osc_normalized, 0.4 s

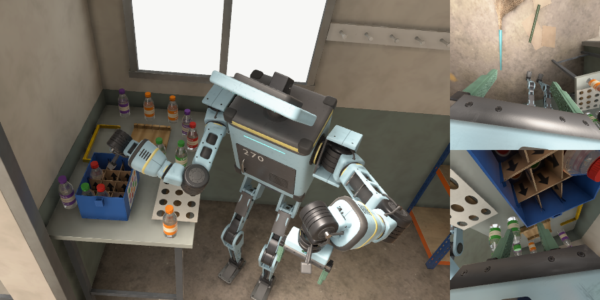R 331 -507 197, -45 -27 -85, 34 -93 12, 50. L 528 307 377, 0 0 -100, 0 -100 0, 110. Base. Camera 1113 356 1255, -66 -35 -66, -52 85 7

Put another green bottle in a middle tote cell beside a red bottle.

[-0.624, -0.014, 0.017, 0.156, -0.445, -0.345, 0.02, 0.000, 0.000, 0.000, 0.000, 0.000, 0.000, -1.00, 0.000, 0.000, 0.000]
